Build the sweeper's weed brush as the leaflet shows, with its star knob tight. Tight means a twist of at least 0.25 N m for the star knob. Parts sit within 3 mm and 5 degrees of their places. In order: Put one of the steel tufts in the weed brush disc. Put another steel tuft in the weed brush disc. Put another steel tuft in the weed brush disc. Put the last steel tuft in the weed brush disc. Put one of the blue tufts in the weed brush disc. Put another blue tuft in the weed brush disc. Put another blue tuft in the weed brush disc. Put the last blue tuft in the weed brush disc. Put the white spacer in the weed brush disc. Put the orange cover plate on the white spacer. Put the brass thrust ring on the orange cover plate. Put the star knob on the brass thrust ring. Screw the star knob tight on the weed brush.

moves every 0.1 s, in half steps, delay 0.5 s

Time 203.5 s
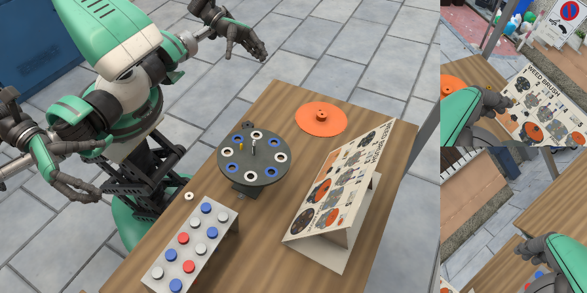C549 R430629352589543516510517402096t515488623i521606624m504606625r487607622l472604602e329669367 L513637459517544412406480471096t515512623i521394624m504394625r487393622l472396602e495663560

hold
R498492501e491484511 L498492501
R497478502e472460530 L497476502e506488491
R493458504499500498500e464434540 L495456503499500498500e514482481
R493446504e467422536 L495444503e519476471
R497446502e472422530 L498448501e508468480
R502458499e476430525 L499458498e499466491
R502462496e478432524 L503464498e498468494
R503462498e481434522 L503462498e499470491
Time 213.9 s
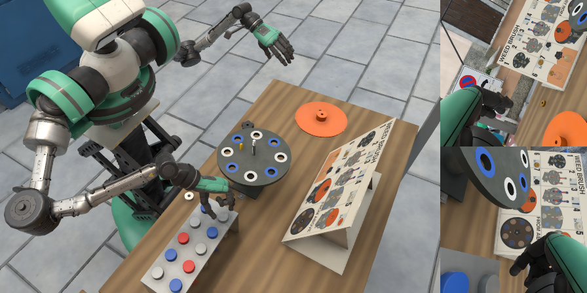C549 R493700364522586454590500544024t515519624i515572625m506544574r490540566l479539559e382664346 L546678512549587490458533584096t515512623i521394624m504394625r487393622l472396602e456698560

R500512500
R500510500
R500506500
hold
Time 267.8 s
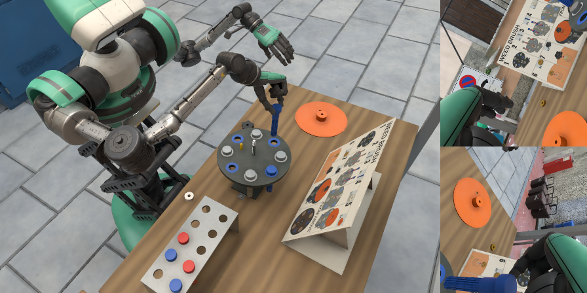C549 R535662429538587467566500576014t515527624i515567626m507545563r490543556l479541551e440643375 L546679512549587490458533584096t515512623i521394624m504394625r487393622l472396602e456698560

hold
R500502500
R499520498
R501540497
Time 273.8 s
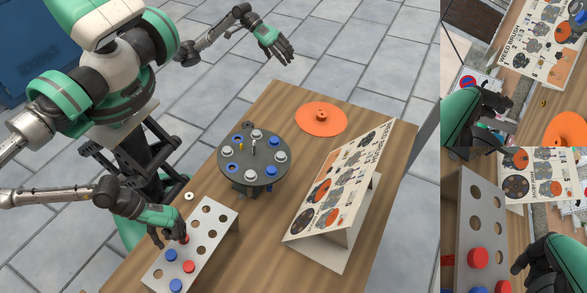C549 R459696338513589457596500528024t515519624i515574626m506543574r490540566l479539560e347646352 L546678512549587490458533584096t515512623i521394624m504394625r487393622l472396602e456698560

hold
hold
Rt500503500i500496500
Rt500505500i500494500
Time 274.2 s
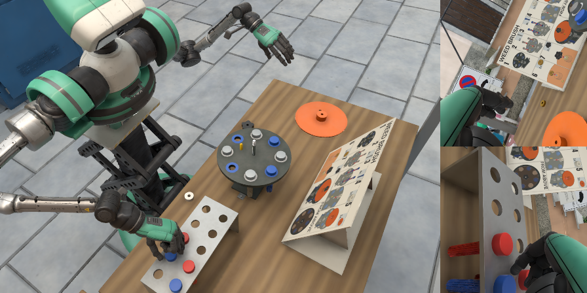C549 R457706336512589457596500526024t515519624i515574626m506543574r490540566l479539560e346646352 L546678512549587490458533584096t515512623i521394624m504394625r487393622l472396602e456698560

Ri500493500
Rt500504500i500493500
Rt500504500i500493500
Rt500501500i500496499
Rt501507498i502492497m500500499r500500499l500500499
Rt501513497i502487496m500500497r500500497l500500497
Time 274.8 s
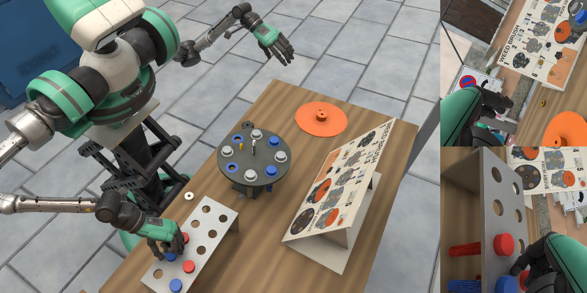C549 R457706336512589457596500526020t515522624i515571626m506543574r490540566l479539560e346646352 L546678512549587490458533584096t515512623i521394624m504394625r487393622l472396602e456698560

R500496500t501515496i502487496l501500497
R500474500i502487496m500500497r500500497
R500448500t502515496m500500497r500500497l501501498
R499420498i502486496m500500497l500500498
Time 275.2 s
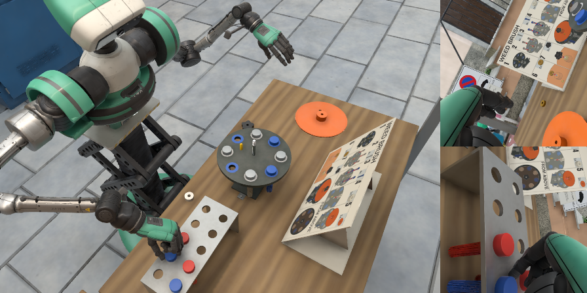C549 R457706336512589457596500526016t515524625i515566626m507543574r490540566l479539560e346646352 L546678512549587490458533584096t515512623i521394624m504394625r487393622l472396602e456698560

R499400498m500500497r500500497l500500498
R500388500t501514497m500500497l500500498
R503386501m500500497r499500497l500501498
R504388502
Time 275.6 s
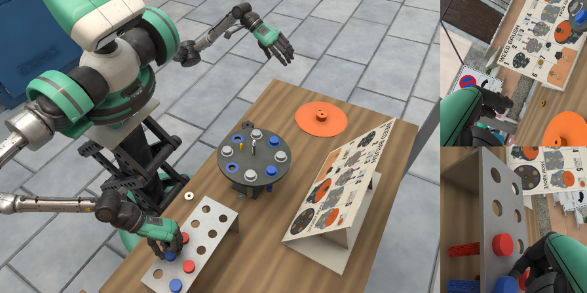C549 R457706336512589457596500526015t515525624i515565625m507543571r491540563l479539557e346646352 L546678512549587490458533584096t515512623i521394624m504394625r487393622l472396602e456698560

R508392509m500500497r500501498l500501498
R522412533500494500500
R538436561500488500500
R551466581500486500500m500502499r499501499l500501499e566506473
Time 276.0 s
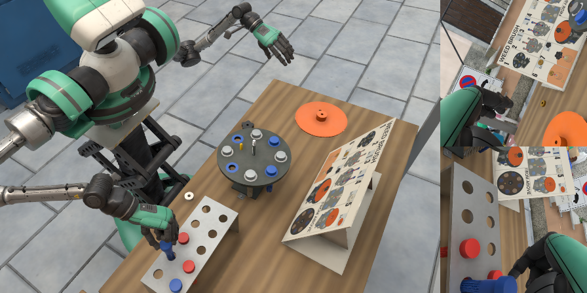C549 R457686336512589457596500526014t515525624i515565625m507544567r491540560l479540554e345644353 L546678512549587490458533584096t515512623i521394624m504394625r487393622l472396602e456698560

R558486591500484500500e573502476
R558498596500484500500
R558500596500482500500r500502499
R558498596500482500500
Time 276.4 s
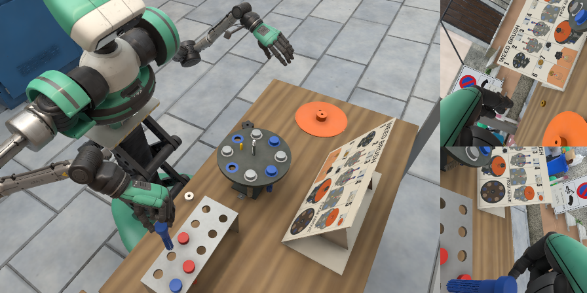C549 R459666339513589457596499528015t515525624i515565625m507544564r490541557l478541552e350644350 L546678512549587490458533584096t515512623i521394624m504394625r487393622l472396602e456698560

R558498596500482500500
R557498594500484500500
R557498594502484499500
R558498596502482499500e593494510
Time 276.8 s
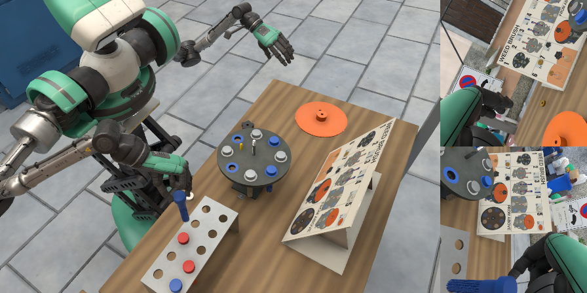C549 R470661357517589459593499538015t515525624i515565625m507545562r490541556l478542551e364645346 L546679512549587490458533584096t515512623i521394624m504394625r487393622l472396602e456699560

R558498596502482499500
R558498591500484500500
R553498587500484500500
R543502570501488497500
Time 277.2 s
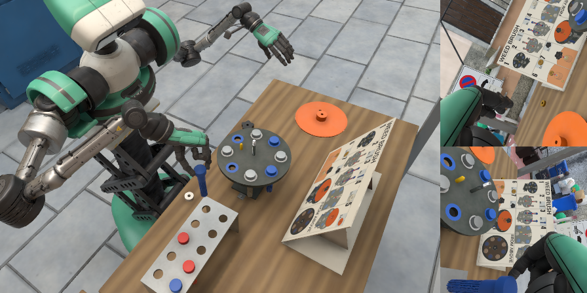C549 R482661376522590461587500549015t515525624i515565625m507545562r490543555l478542551e382646344 L546678512549587490458533584096t515512623i521394624m504394625r487393622l472396602e456698560

R529506548501490497500
R514506524
hold
hold
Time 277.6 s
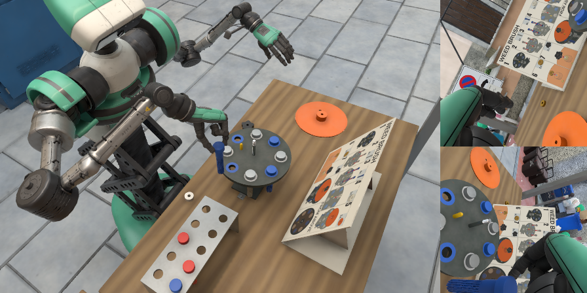C549 R494661395526590464581500558015t515525624i515565625m507545562r490543555l478542551e402645347 L546678512549587490458533584096t515512623i521394624m504394625r487393622l472396602e456698560

hold
hold
R499520498
R501540497
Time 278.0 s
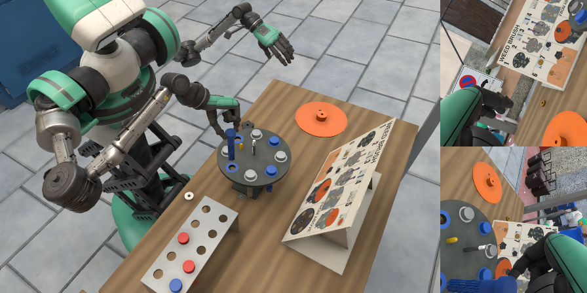C549 R501662405528590466577500564015t515525624i515565625m507545562r490543555l478542551e412646351 L546679512549587490458533584096t515512623i521394624m504394625r487393622l472396602e456698560

R501552497
R499552498e488518496
R498556501
R498562501
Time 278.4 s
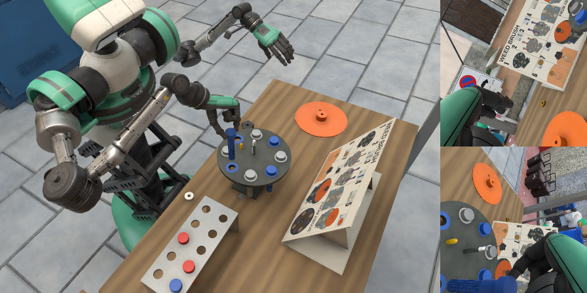C549 R501662406529590466577499564015t515525624i515565625m507545562r490543555l478542551e412646351 L546678512549587490458533584096t515512623i521394624m504394625r487393622l472396602e456699560

R498574501
R498584501
R497586502
R497580502
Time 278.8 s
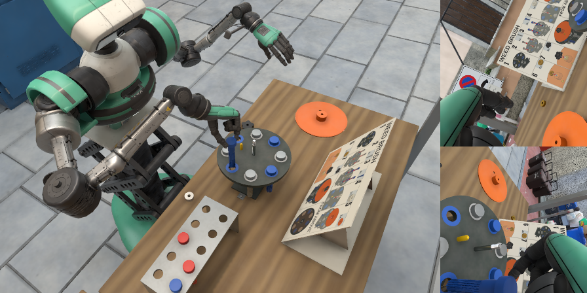C549 R501672405529590466577499564015t515525624i515565625m507545562r490543555l478542551e410650350 L546678512549587490458533584096t515512623i521394624m504394625r487393622l472396602e456698560

R498562501
R498546501
R498524501
hold
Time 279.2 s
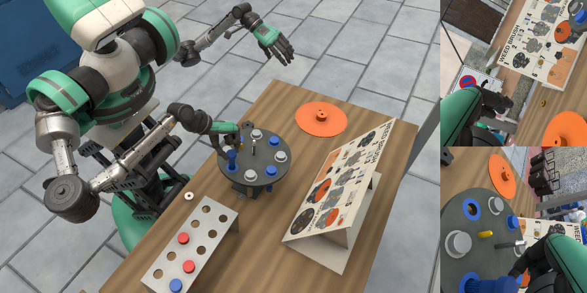C549 R501685405529590466577499564015t515525624i515565625m507545562r490543555l478542551e408656350 L546678512549587490458533584096t515512623i521394624m504394625r487393622l472396602e456698560

R500500500
R498500501501500502500
hold
hold
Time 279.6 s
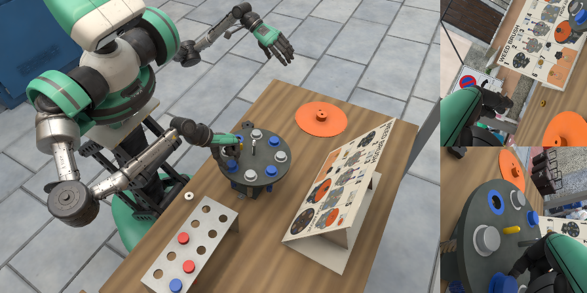C549 R501699406529590466577499564015t515525624i515566625m507545562r490543555l478542551e406662350 L546678512549587490458533584096t515512623i521394624m504394625r487393622l472396602e456698560

hold
Rt501507499i501493499
Rt499500500i500499500
Rt500499500i500501500
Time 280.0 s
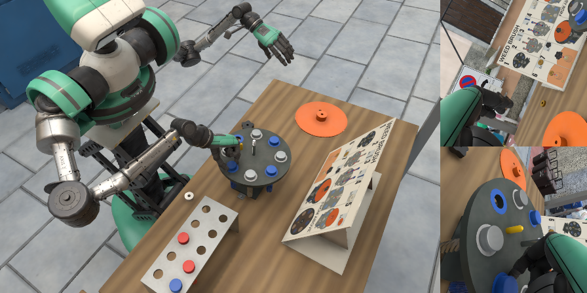C549 R500700406528590466577500564015t515525624i515566625m507545562r490543555l478542551e406663350 L546678512549587490458533584096t515512623i521394624m504394625r487393622l472396602e456698560

Rt500498500i500501500
Rt500498500i500502500
Rt500497500i500502500
Rt501496500i500506500m500499504r500498504l500499503
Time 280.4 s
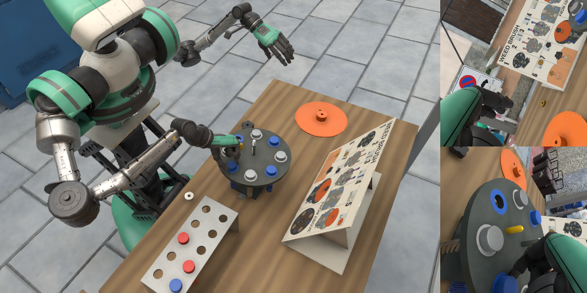C549 R500700406528590466577500564016t514525624i515566625m507545562r490543555l478542551e406663351 L546678512549587490458533584096t515512623i521394624m504394625r487393622l472396602e456698560

Rt501497500m500498507r500499503
Rm500498507r500498506l501498506
Rm499500506r500499504l500499503
Rm499500505l500500503
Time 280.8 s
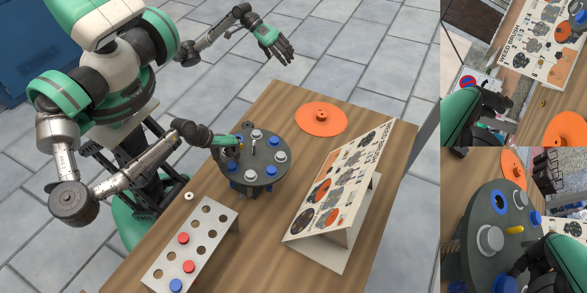C549 R500700406528590466577500564020t514522624i515569626m507545563r490543555l478542551e406663351 L546678512549587490458533584096t515512623i521394624m504394625r487393622l472396602e456698560

Rr500500502l500500502
R500484500m500500502r500500502e499488496
R502458499r500500502e504476495
R494444480500502500500r500500502l501500501e491468489
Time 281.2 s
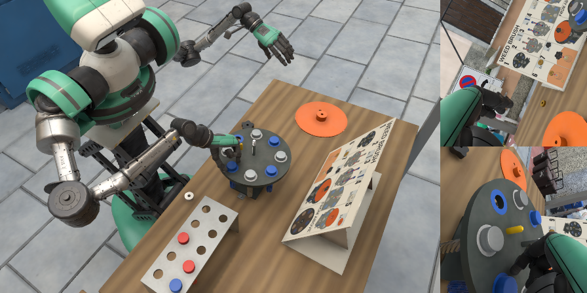C549 R500700406528590466577500564024t515519624i515574626m507543569r490541560l478540554e406663350 L546678512549587490458533584096t515512623i521394624m504394625r487393622l472396602e456698560

R478448448500508500500r500500502
R464468416499512498500
R456486397499516498500l500499501
R454502391498516501500
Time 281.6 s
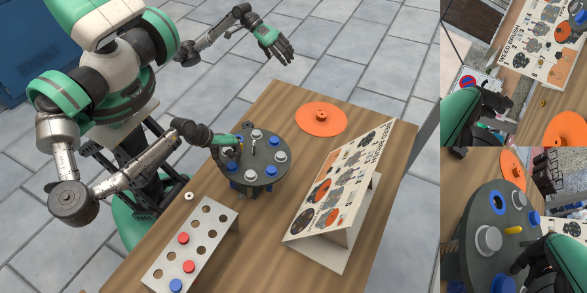C549 R500698406528590466577500564025t515519624i515575626m506543574r490541564l478540558e406662350 L546678512549587490458533584096t515512623i521394624m504394625r487393622l472396602e456698560

R453506389498518501500
R454508391498516501500
R453506389497516499500
R453508389497516499500
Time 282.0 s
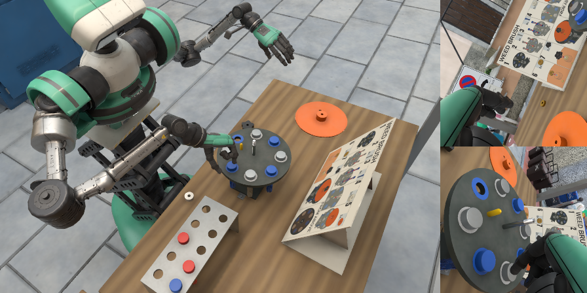C549 R496689394527589465580499559025t515519624i515575626m506543574r490540566l479540559e399657347 L546678512549587490458533584096t515512623i521394624m504394625r487393622l472396602e456698560

R453506389499518498500
R453506389500518500500
R453506389498518501500
R455508388498516501500
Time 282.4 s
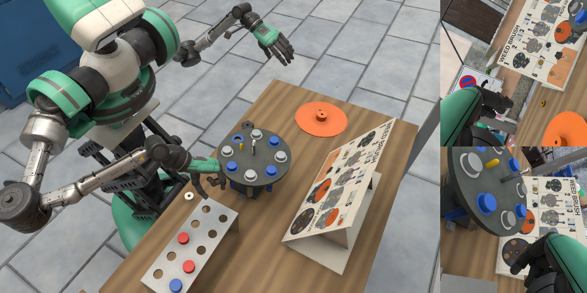C549 R486690372523589461587500550025t515519624i515575626m506543574r490540566l478539560e380655344 L546678512549587490458533584096t515512623i521394624m504394625r487393622l472396602e456698560

R454508391497516499500
R454506391497516499500
R456510393497516499500
R462524410499514498500
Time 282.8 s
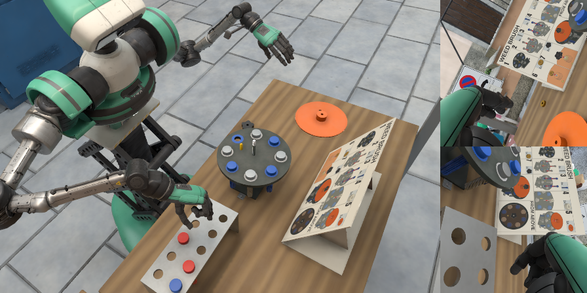C549 R478692353519589458591499541025t515519624i515575626m506543574r490540566l478539560e365652346 L546678512549587490458533584096t515512623i521394624m504394625r487393622l472396602e456698560

R475546440500510500500
R487560470
R495558489
R499542498
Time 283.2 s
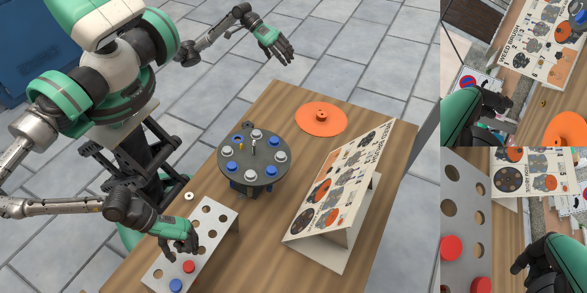C549 R467693328514588455596500529025t515519624i515575626m506543574r490540566l478539560e355649348 L546678512549587490458533584096t515512623i521394624m504394625r487393622l472396602e456698560

hold
R501504502
hold
hold
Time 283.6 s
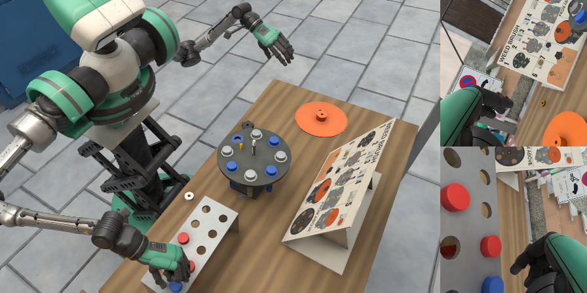C549 R463702316511588454597500523025t515519624i515575626m506543574r490540566l478539560e353649349 L546678512549587490458533584096t515512623i521394624m504394625r487393622l472396602e456698560

Rt500505500i500493499
Ri500494500
Ri500494500
Rt500504500i500495500
Rt500504500i500493500
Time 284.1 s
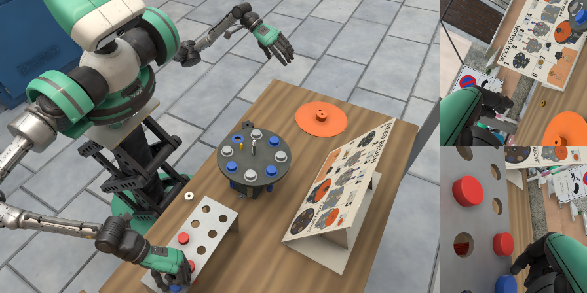C549 R462706316512588454597499523025t515519624i515574626m506543574r490540566l478539560e353650349 L546678512549587490458533584096t515512623i521394624m504394625r487393622l472396602e456698560

Rt500504500i500493500
Ri501495498
Rt501509498i502490497m500500498r500500498l501501498
Rt501513497i502488496m500500497r500500497
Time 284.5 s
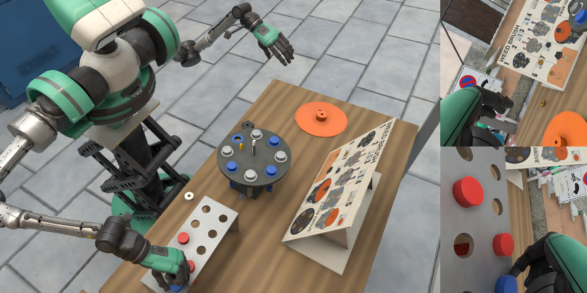C549 R463706317512588454597500523018t515523624i515570626m506543574r490540566l478539560e353650349 L546678512549587490458533584096t515512623i521394624m504394625r487393622l472396602e456698560

Rt501508498i501493498m500500497r500500497l501500497
R500486500t501506499i501494499m500500497r500500497l500500497
R500458500m500500497r500500497
R502424499m500500497r500500497l500500498
R500400500m500500497r500501497l500501498
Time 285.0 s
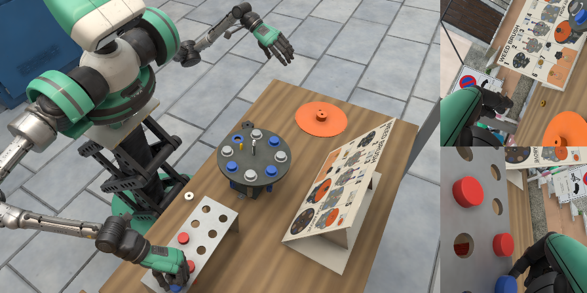C549 R462706317511588454597500523015t514524625i515566625m506543574r490540565l479539559e353650349 L546678512549587490458533584096t515512623i521394624m504394625r487393622l472396602e456698560

R500384500
R500378500m500501498l500501499
R503380505t501507498m500501498r499501499l500501499
R507384514498498501500t501509498i501492498e524486489
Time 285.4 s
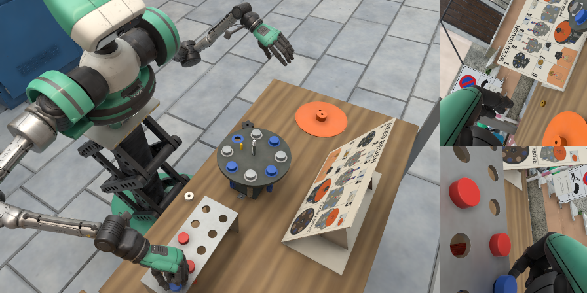C549 R462703316511588454597500523015t515525625i515567626m506544569r490540561l479540555e353650349 L546678512549587490458533584096t515512623i521394624m504394625r487393622l472396602e456698560

R515404538498494501500t501510497i501490497m500500498r500501498l500501498
R526436572500488500500t501511498i501489497r500501498
R534472599500484500500t501512497i501488496m500500498
R539488611500482500500t501511497i501489497
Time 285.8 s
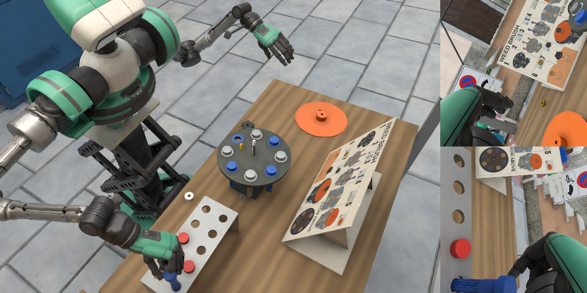C549 R462682316512588454597499523015t515525625i515567626m506544566r490541559l478541553e353647349 L546678512549587490458533584096t515512623i521394624m504394625r487393622l472396602e456698560

R541496612500480500500t501507499i501494499
R539500613503480501500t501506499i501495499m500500501e541498490
R539500613502480499500r500500501l501499501
R539496613502482499500m500500502
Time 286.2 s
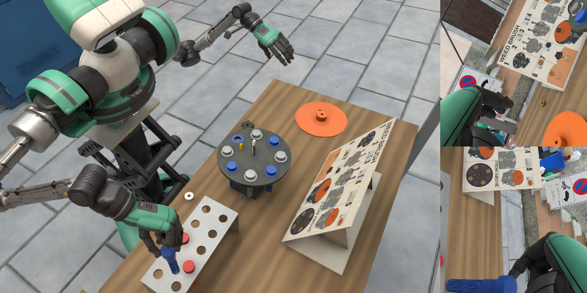C549 R465663324514588454596500527015t515525624i515566625m506545564r490542557l478542552e357645347 L546678512549587490458533584096t515512623i521394624m504394625r487393622l472396602e456698560

R539498613500482500500t500506499
R539498613500480500500
R539498613502480499500
R541498612502480499500e578494501
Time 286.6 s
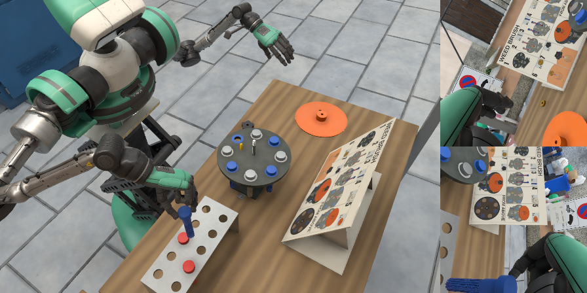C549 R473662346519588456592500540016t515525624i515567625m506545563r490543556l478542551e365646345 L546678512549587490458533584096t515512623i521394624m504394625r487393622l472396602e456698560

R541498612502480499500
R539498613500480500500
R538498612500480500500
R539498611500480500500
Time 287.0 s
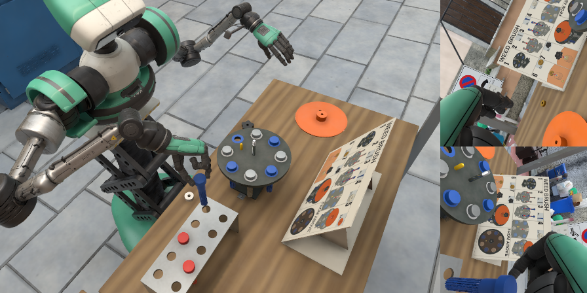C549 R481661369525588459586500551016t515525624i515567625m506544565r490542557l479541552e377646344 L546678512549587490458533584096t515512623i521394624m504394625r487393622l472396602e456698560

R539498611502480499500
R541498612502480499500e587488538
R539498611502482499500t500508498i501492498
R538498609502482499500t500507498i501493498
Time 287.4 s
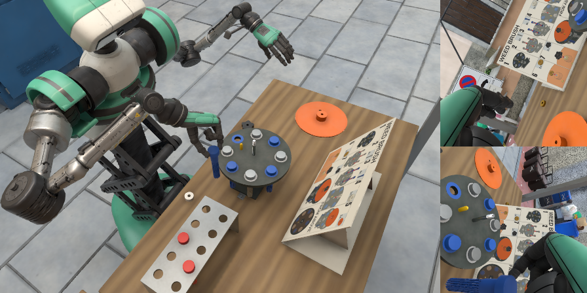C549 R490661392530588463578499563016t515525624i515567625m506544565r490542557l479541552e394645345 L546678512549587490458533584096t515512623i521394624m504394625r487393622l472396602e456698560

R532502596502484499500t500508498i501492498m500500499
R524504573501486497500t500510498i501491498r500500499l500501499
R514506543t501511498i502489498
R505502518500496500500t501510498i501491498m500501499r500501499
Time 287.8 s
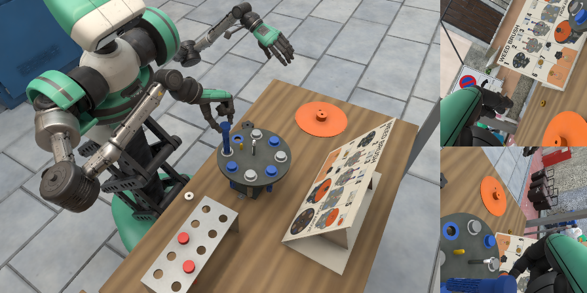C549 R498661414535588468569499573016t515525624i515567625m506544565r490542557l479541552e413644352 L546678512549587490458533584096t515512623i521394624m504394625r487393622l472396602e456698560

R501500504t501505499i501494499
Rm500500501
R500500500502500499500r500499501l500499501
Rt500506499
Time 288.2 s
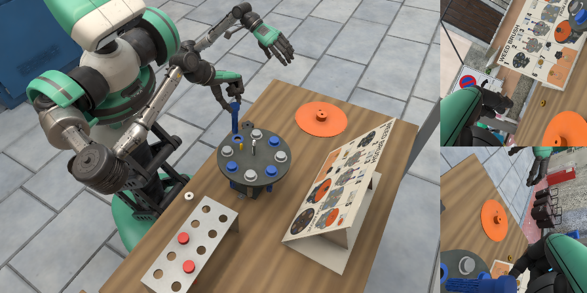C549 R505661434538588472560499580015t515525624i515566625m506545564r490542557l479541552e427642361 L546679512549587490458533584096t515512623i521394624m504394625r487393622l472396602e456698560

hold
R499502498
R502518499
R503538501
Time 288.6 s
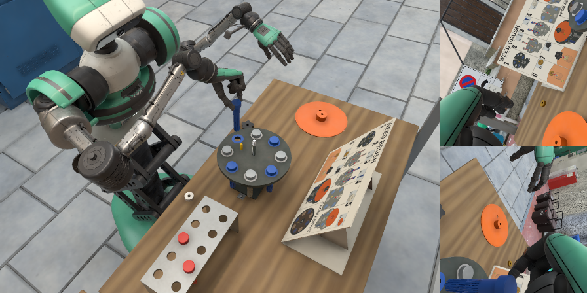C549 R506662436538588473559499581016t515525624i515567626m506545563r490543556l478542551e429642363 L546678512549587490458533584096t515512623i521394624m504394625r487393622l472396602e456698560

R504552502
R503554501e495520496
R500556500
R497560499
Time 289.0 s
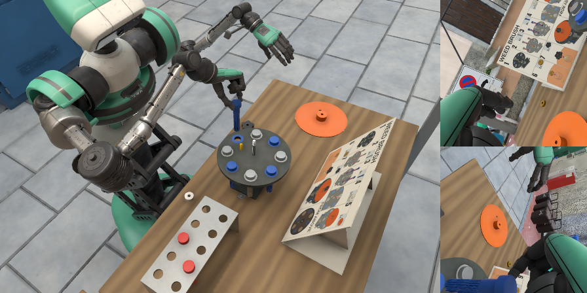C549 R506662436539588473559498581016t515525624i516567626m506545564r490542557l478541552e429643362 L546678512549587490458533584096t515512623i521394624m504394625r487393622l472396602e456698560

R496574501
R497584499
R497586499
R498578501
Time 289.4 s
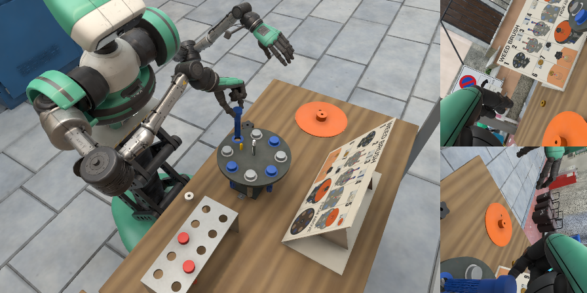C549 R507671436539588473559499581016t515525624i516567626m506545564r490542557l478541552e428647362 L546678512549587490458533584096t515512623i521394624m504394625r487393622l472396602e456698560

R497564502
R498546501e494518499
R497524499
R500508500
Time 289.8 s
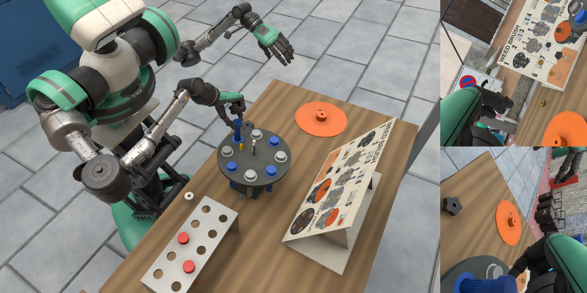C549 R506685436539588473559499581016t515525624i516567626m506545564r490542557l478541552e426654361 L546678512549587490458533584096t515512623i521394624m504394625r487393622l472396602e456698560

hold
hold
hold
hold
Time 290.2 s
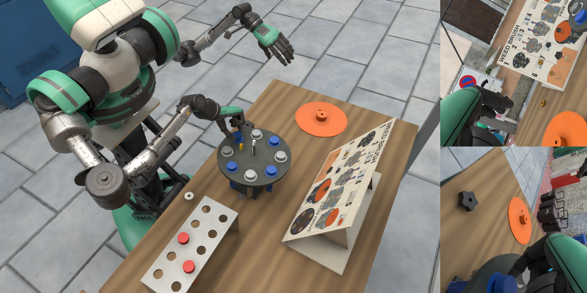C549 R506699436539588473559499581016t515525624i516567626m506545564r490542557l478541552e425661361 L546678512549587490458533584096t515512623i521394624m504394625r487393622l472396602e456698560

Rt501504499i500495499
Rt500501500i500498500
Rt500499500i500501500
Rt500499500i500501500
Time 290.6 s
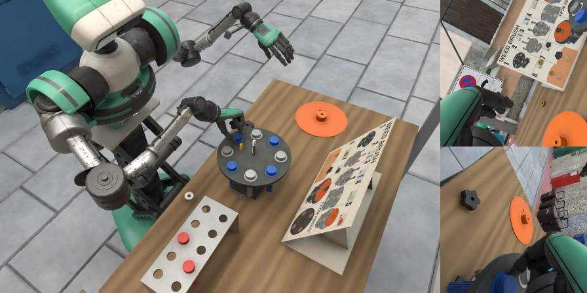C549 R506700436539588473559499581016t515525624i516567626m506545564r490542557l478541552e425661361 L546678512549587490458533584096t515512623i521394624m504394625r487393622l472396602e456698560

Rt500498500i500502500
Rt500498500i500503500
Rt500495500i500507500m500500501r500500501l500500501
Rt500495500i500507500m500499505r500500502l500500503
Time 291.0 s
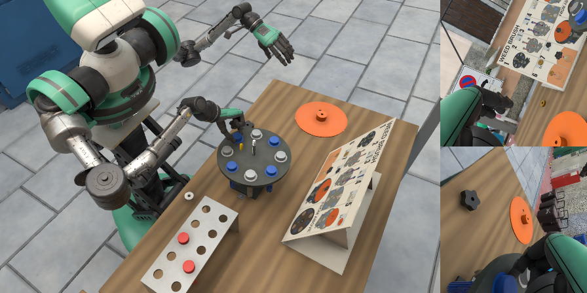C549 R506700436539588473559499581016t515525624i515567626m506545564r490542557l478541552e425661361 L546678512549587490458533584096t515512623i521394624m504394625r487393622l472396602e456698560

Rm500499507r500499506l500500503
Ri500501499m500499507l501498505
Rr500500503l501498503
Rm500500502r500500502l501499503
